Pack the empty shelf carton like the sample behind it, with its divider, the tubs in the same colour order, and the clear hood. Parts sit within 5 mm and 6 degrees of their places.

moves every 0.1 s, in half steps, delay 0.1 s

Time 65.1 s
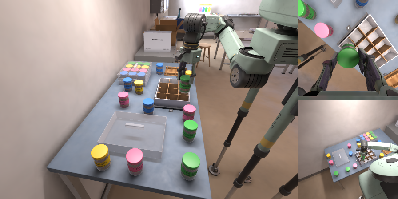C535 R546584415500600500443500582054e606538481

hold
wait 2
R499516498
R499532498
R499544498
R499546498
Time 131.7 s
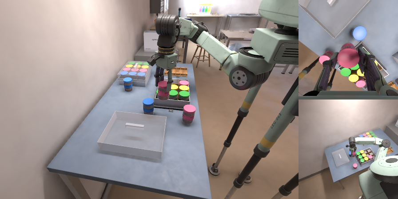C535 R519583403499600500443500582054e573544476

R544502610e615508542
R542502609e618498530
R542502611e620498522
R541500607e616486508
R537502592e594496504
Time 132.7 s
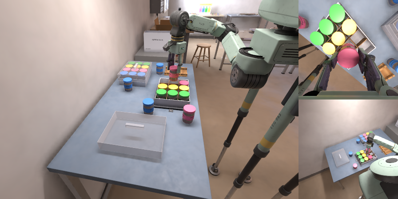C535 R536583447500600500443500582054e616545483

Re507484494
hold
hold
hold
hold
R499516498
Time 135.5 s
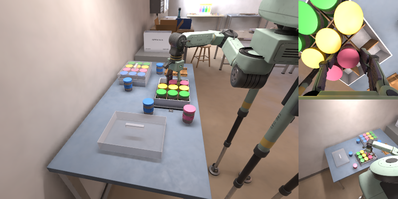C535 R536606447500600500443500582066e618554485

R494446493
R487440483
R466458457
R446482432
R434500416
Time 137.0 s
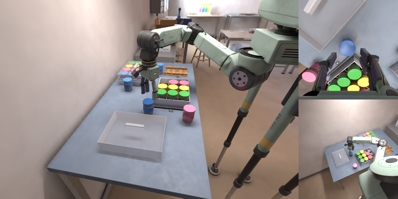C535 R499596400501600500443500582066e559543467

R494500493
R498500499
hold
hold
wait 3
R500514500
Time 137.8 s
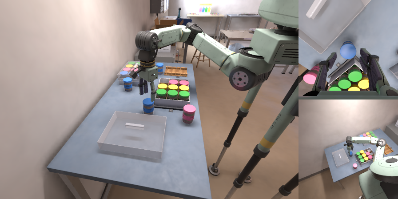C535 R498596399500600500443500582066e558543466

R500528500
R500542500
R502548499
R502540499
R500526500
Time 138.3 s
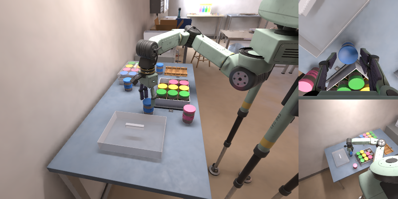C535 R498606399500600500443500582066e557547467

R500512500
R500506500
R500502500
hold
R500500500500500500486
hold
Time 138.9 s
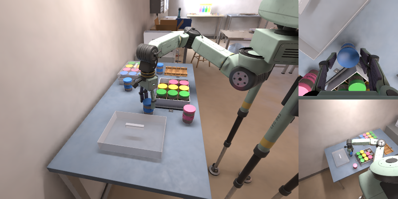C535 R498608399500600500443500582066e557548468

hold
hold
hold
hold
R500484500
R500462500
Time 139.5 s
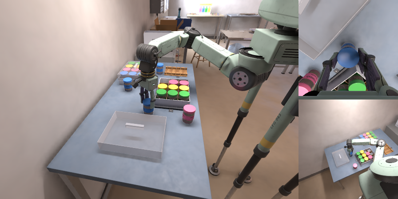C535 R498608399500600500443500582054e557547467

R500430500
R501408502
R506402507
R514414515
R535442538
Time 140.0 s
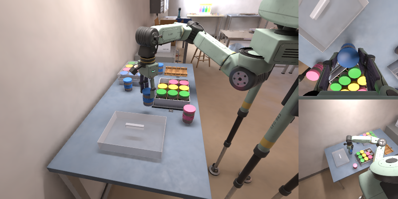C535 R499588400500600500443500582054e560538466

R554472562
R569494579
R576502583
R578504583
R579504586
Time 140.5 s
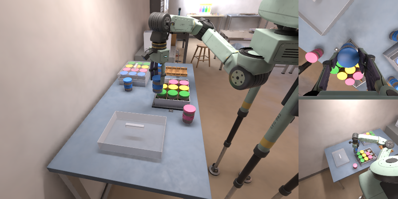C535 R517582419499600500443500582054e583541478

R577502585
R577502585e620510522
R577504585e623506512
R579504586e629500501
R577504585e624502492
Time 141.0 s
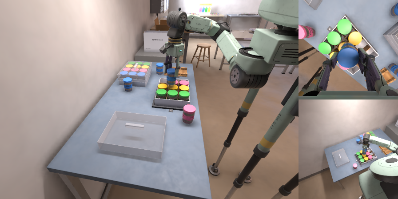C535 R535583439499600500443500582054e614545483

R574502582e621494480
R564502570e601490475
R553500558e573498478
R536500540e546506488
R521500525
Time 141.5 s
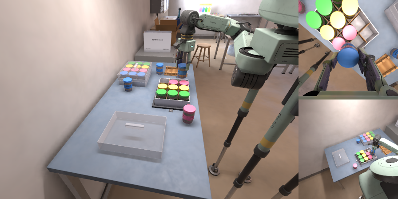C535 R551583457500600500443500582054e637545478

R512500515
hold
hold
R500500500
hold
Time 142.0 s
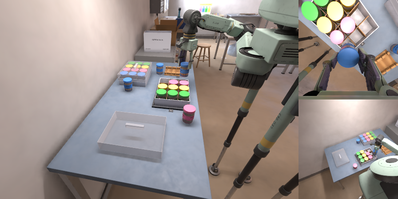C535 R554583460500600500443500582054e639546478

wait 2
R502516499e511490493
R504532499e519482487
R504544499e518490489
R502548499
R500548500
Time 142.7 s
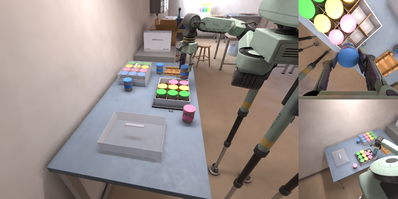C535 R554590459500600500443500582054e642544476

R500548500
R500552500
R500556500
R500548500
R502532499
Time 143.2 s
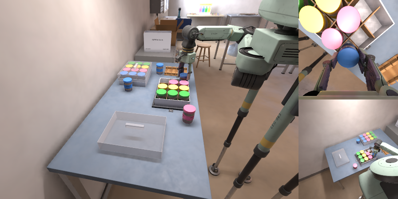C535 R554604460500600500443500582054e642550478

R502518499
R500508500
hold
hold
R498504501500500500512
hold
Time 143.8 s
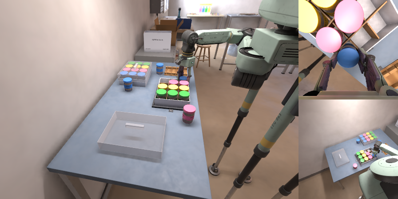C535 R555607459500600500443500582054e643552478

hold
hold
hold
hold
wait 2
R500482500
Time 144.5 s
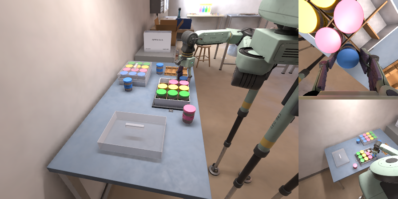C535 R554608459500600500443500582066e643552478

R501464502
R498446507
R492442515
R476456542
R460480569
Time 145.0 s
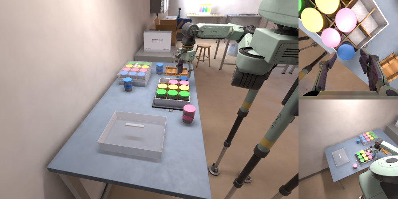C535 R552596463500600500443500582066e641547478

R447498589
R442502594
R443502596
R443504598
R443504598
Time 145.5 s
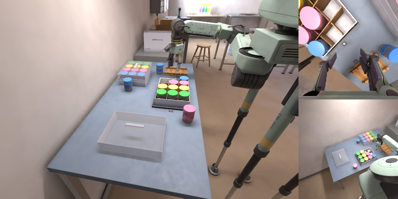C535 R538596487501600499443501582066e627549483

R442504599
R442504600
R445504597
R452504583
R461502564
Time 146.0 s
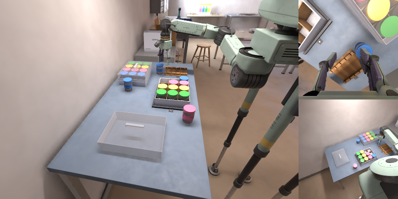C535 R525596511501600499443501582066e609551485

R472502549
R482502532
R490502517
R494500508
hold
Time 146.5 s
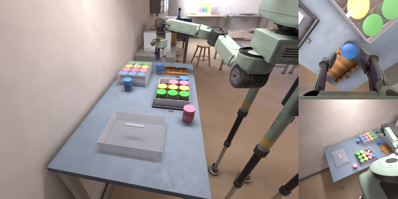C535 R520597519500600500443500582066e602551485

hold
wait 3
R501514502
R499528502
R499542502
R498546501
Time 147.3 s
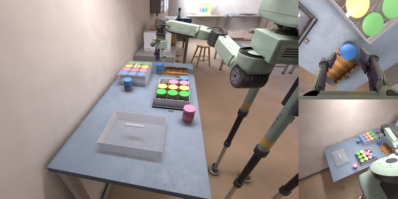C535 R520600519500600500443500582066e603553486

R500540500
R500528500
R500514500
R500506500
hold
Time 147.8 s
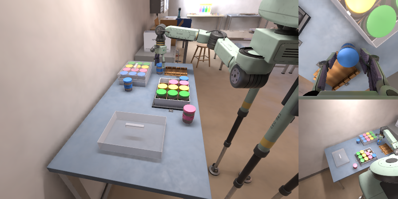C535 R520608519500600500443500582066e603556486

R500500500500500500486
hold
hold
hold
hold
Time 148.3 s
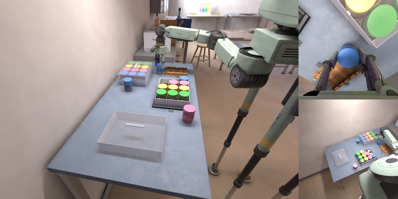C535 R520608519500600500443500582054e603557486

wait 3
R500484500
R500462500
R500428500
R501406498
R504400491
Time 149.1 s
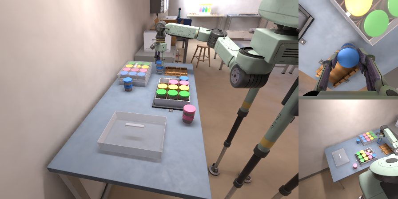C535 R520598519500600500443500582054e602550485

R506414478
R517444448
R528474420
R536494401
R538502395
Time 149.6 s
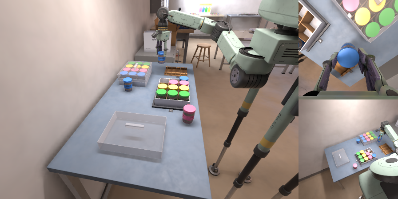C535 R524582507500600501443499582054e610543483

R538504388
R538504388
R537504391
R537504391
R533504406
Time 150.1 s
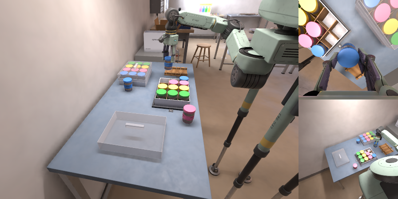C535 R534583479500600501443499582054e623540481

R527504422
R518502445
R511502464
R506502482
R504500491
